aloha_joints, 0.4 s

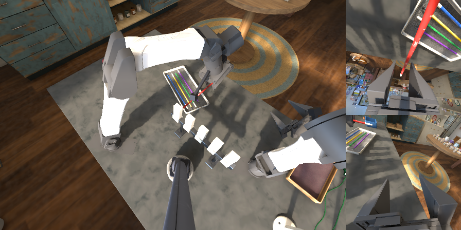R joints -64 -10 149 44 20 56, 280 -360 122, 84 42 -35, 55 -69 48, 75. L joints 54 26 72 53 96 16, 339 -76 131, 37 -32 -87, 61 79 -3, 37. Camera -96 11 627, 47 8 -88, 17 -99 0
[0.949, 0.462, 1.250, 0.932, 1.683, 0.273, 0.49, -1.126, -0.182, 2.602, 0.776, 0.358, 0.980, 1.00]

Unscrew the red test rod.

[0.680, 0.343, 1.647, 0.444, 0.966, 0.495, 0.49, -1.126, -0.182, 2.602, 0.776, 0.358, 0.980, 1.00]
